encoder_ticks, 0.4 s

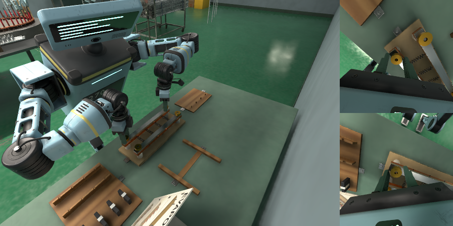R joints 113 35 -80 127 88 -98 -123, 383 -115 78, 0 0 -100, -56 83 0, 38. L joints 131 45 -98 131 94 -85 123, 384 164 78, 0 0 -100, 62 -79 0, 38. Torso joints 352. Base. Camera 881 -410 674, -48 59 -65, 79 62 -2
3338,2448,1139,3498,3055,928,651,38,3533,2558,929,3534,3120,1085,3449,38,352,0,0,2048

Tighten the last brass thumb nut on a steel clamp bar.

3337,2448,1142,3499,3054,927,320,25,3540,2557,923,3533,3123,1090,3781,26,352,0,0,2048
